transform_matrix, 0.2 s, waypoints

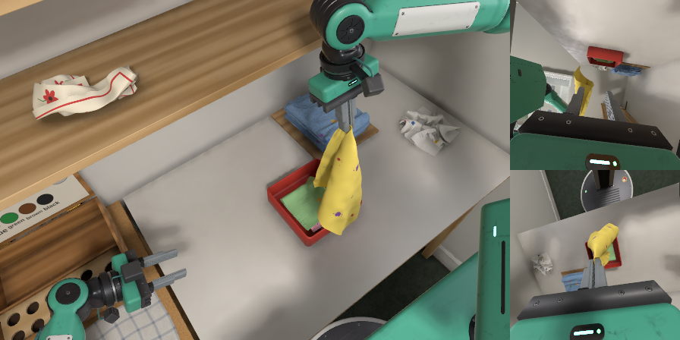R 445 -82 438, -17 -10 -98, 3 99 -11, 2. L 486 318 208, -4 -94 -34, 100 -4 0, 41. Base. Camera 134 279 938, 52 -26 -81, -53 -84 -7
right matrix: -0.985 0.027 -0.170 0.445 0.045 0.994 -0.103 -0.082 0.166 -0.109 -0.980 0.438; gripper: 0.002
left matrix: 0.011 0.999 -0.043 0.486 0.345 -0.044 -0.938 0.318 -0.939 -0.005 -0.345 0.208; gripper: 0.041
base: 0.000 0.000 0.000

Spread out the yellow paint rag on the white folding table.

right matrix: -0.978 0.045 -0.203 0.446 0.070 0.991 -0.118 -0.046 0.196 -0.129 -0.972 0.437; gripper: 0.000
left matrix: 0.011 0.999 -0.043 0.486 0.345 -0.044 -0.937 0.318 -0.938 -0.005 -0.345 0.208
